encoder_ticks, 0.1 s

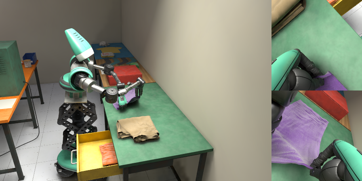R joints 77 46 -71 86 104 -69 -50, 527 -127 934, -1 1 -100, 11 99 0, 0, tips 15 38 125, 21 50 126, 8 51 126, -12 47 121, -27 49 110. L joints 78 6 -94 88 73 -69 -3, 367 -123 824, -2 38 -93, -4 92 38, 0, tips 16 -38 125, 21 -51 126, 4 -50 126, -13 -47 121, -27 -49 109. Torso joints 260. Base. Camera 72 -1836 1841, 23 87 -43, 97 -25 1
2920,2569,1242,3028,3237,1264,1478,0,15,38,125,21,50,126,8,51,126,-12,47,121,-27,49,110,2940,2114,978,3054,2881,1261,2011,0,16,-38,125,21,-51,126,4,-50,126,-13,-47,121,-27,-49,109,260,0,0,2048

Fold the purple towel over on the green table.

2920,2569,1242,3028,3237,1264,1478,0,20,78,104,19,28,115,5,38,120,-12,47,121,-27,50,110,2940,2111,979,3052,2882,1260,2011,0,20,-77,105,19,-28,115,5,-38,120,-13,-47,121,-27,-50,109,260,0,0,2048
